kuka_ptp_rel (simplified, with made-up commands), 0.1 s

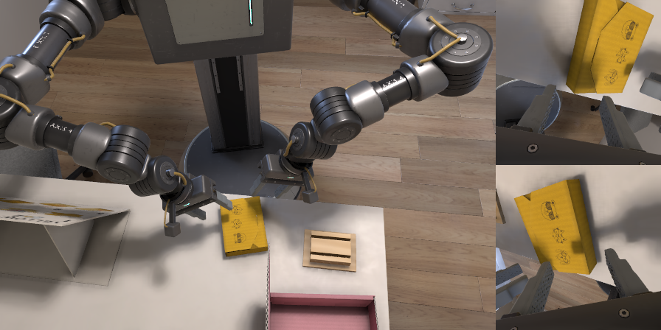R joints 95 26 -105 104 -50 8 -12, 510 -56 71, -1 45 -89, 3 -89 -45, 64. L joints 95 30 -104 114 -51 1 -4, 478 70 71, 3 -46 -89, 4 -89 46, 54. Torso joints 670. Base. Camera 902 29 905, -52 0 -86, 10 99 -5

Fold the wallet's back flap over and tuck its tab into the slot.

R: PTP_REL {A1 1.73, A2 0.98, A3 0.27, A4 0.76, A5 -0.62, A6 1.50, A7 0.48}
R: GRIP(80.3)
L: PTP_REL {A1 1.60, A2 1.17, A3 0.69, A4 0.98, A5 -0.83, A6 1.52, A7 0.62}
L: GRIP(81.2)
